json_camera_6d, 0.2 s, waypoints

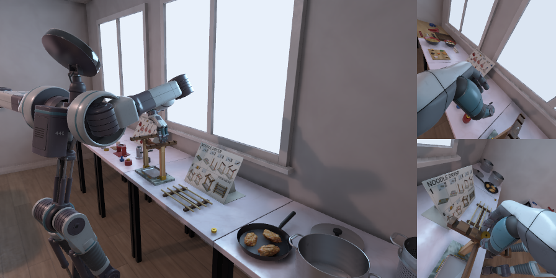R -315 3 1781, -2 96 27, 63 23 -75, 17, tips 21 39 153, 34 76 155, 9 76 154. L -677 -178 1952, 78 53 34, 24 25 -94, 47, tips 21 -24 153, 30 -91 155, 6 -91 154. Base. Camera 1577, 3 -97 -26
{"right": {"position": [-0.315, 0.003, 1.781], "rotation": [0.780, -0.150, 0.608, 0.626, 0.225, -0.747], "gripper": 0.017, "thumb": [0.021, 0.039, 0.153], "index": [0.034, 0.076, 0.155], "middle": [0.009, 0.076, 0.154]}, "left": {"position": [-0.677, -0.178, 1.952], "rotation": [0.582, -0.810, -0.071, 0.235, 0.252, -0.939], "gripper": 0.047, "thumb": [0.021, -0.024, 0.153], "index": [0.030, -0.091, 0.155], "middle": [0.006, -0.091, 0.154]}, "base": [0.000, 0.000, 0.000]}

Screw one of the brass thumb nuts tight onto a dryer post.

{"right": {"position": [-0.315, 0.003, 1.781], "rotation": [0.986, -0.017, 0.167, 0.166, 0.262, -0.951], "gripper": 0.002, "thumb": [0.024, 0.056, 0.148], "index": [0.032, 0.068, 0.152], "middle": [0.008, 0.068, 0.151]}, "left": {"position": [-0.678, -0.178, 1.952], "rotation": [0.582, -0.810, -0.072, 0.235, 0.252, -0.939], "gripper": 0.046, "thumb": [0.021, -0.024, 0.153], "index": [0.030, -0.091, 0.155], "middle": [0.006, -0.091, 0.154]}, "base": [0.000, 0.000, 0.000]}
